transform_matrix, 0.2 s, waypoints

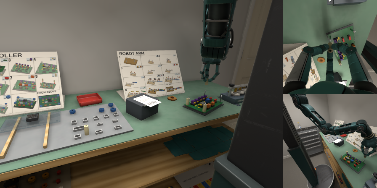R 434 -450 131, 1 0 -100, -80 59 -1, 10, tips 0 -12 152, 12 7 152, -12 7 152. Base. Camera -170 290 365, 83 -43 -36, -45 -89 3
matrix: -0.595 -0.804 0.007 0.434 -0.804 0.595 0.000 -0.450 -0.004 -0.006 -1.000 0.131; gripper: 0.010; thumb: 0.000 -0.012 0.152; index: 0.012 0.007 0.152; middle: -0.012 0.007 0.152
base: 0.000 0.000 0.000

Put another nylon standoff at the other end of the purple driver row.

matrix: -0.593 -0.805 0.007 0.435 -0.805 0.593 0.000 -0.449 -0.004 -0.005 -1.000 0.118; gripper: 0.000; thumb: 0.000 -0.004 0.148; index: 0.002 0.001 0.146; middle: -0.001 0.001 0.146
